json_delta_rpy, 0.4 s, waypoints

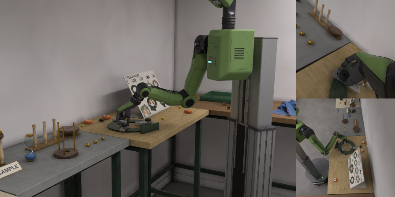R 479 -324 39, 0 0 -100, 82 -58 0, 7, tips -4 32 124, 33 62 125, 6 45 69, -10 42 61. Base. Camera 1032 1471 537, -35 -92 -18, -93 36 1

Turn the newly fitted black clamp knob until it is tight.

{"arm": {"position": {"x": -0.2, "y": 0.1, "z": 0.2}, "grip": 0.00, "thumb": {"thumb_x": 14.2, "thumb_y": 9.9, "thumb_z": -0.1}, "index": {"index_x": -8.9, "index_y": -12.1, "index_z": -3.3}, "middle": {"middle_x": 0.0, "middle_y": 0.0, "middle_z": 0.1}, "ring": {"ring_x": 0.0, "ring_y": 0.0, "ring_z": -0.4}}}
